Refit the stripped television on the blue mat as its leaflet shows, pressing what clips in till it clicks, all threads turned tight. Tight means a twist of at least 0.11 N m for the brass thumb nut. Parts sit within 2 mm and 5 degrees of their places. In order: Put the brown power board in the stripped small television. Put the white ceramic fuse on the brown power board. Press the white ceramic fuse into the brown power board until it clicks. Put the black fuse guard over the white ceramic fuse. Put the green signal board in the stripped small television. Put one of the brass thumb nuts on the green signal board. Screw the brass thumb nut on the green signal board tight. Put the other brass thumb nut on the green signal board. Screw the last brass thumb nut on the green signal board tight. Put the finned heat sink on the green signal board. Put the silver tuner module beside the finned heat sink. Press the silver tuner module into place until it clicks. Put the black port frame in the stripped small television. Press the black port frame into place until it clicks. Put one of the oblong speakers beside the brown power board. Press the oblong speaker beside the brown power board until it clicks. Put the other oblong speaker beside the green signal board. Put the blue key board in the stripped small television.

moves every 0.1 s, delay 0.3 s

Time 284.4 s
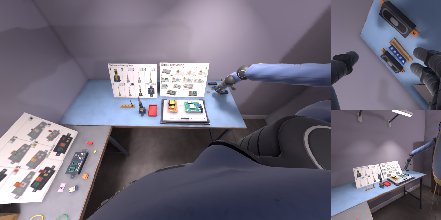C554 R631674446525575561425555464094t500441676i515557678m485557678e678556317 E478554

R492498535480516515500
R494502531482514510500e449507559
R494506528484513508500e445510557
R494513521489510505500e452513545
R495517514495507502500e465514530
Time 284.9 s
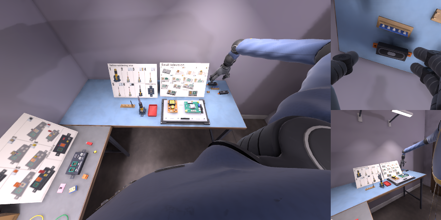C554 R628675467507596526402512484094t500441676i515557678m485557678e659552346 E478554

R498513505498504500500
hold
hold
hold
hold
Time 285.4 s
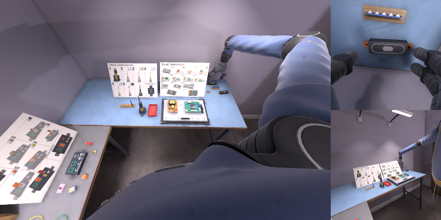C554 R626682475502599510400503497094t500441676i515557678m485557678e640556364 E478554

hold
R498507497
R497514496500499500500
R498517496
R499516498501499500500
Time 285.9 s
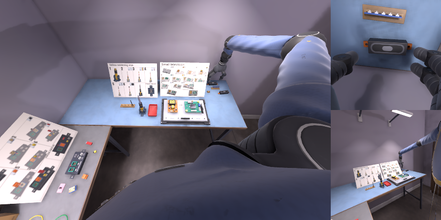C554 R626682476503599511400503497094t500441676i515557678m485557678e640556365 E478554

R499513498
R500509498
hold
hold
R499498499
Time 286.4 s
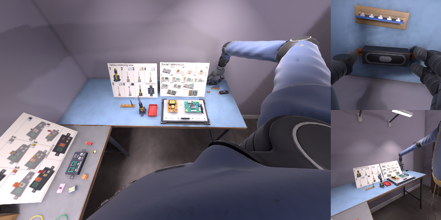C554 R625692475503599511400503496094t500441676i515557678m485557678e639560366 E478554

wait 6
Rt500506500i500495500m500495500
hold
Rt500506500i500495500m500495500
Rt500505500i500495500m500495500
Rt500505500i500495500m500495500
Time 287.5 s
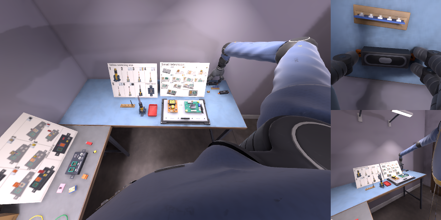C554 R625692475503599511400503496092t500442676i515557678m485556678e638561366 E478554

Rt500500501i500495500m500499500
Rt500506500m500496500
R500497498t500518498i500487499m500487499
Rt500530494i500479497m500478497
Rt500531493i500476496m500476496
Rt500532493i500474496m500474496
hold
